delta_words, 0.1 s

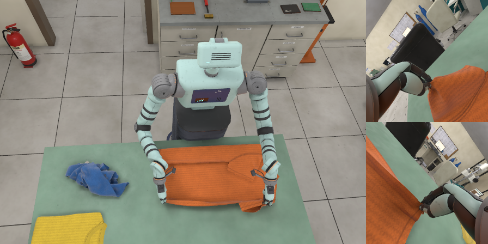R -19 1416 328, 1 98 -19, 10 -19 -98, 0, tips 17 37 103, 19 49 106, 6 42 104. L 492 1339 310, 2 99 -17, -9 17 98, 0, tips 11 -43 100, 19 -46 105, 2 -46 105. Base. Camera 2289, 5 87 49, 100 -6 0

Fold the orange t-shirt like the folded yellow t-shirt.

R left 1 up 4 away 7 tipnear 2t501530480i497472484m497492495 L left 3 up 10 away 32 tipnear 1 open 1t507475483i497524486m503512493 B500500500
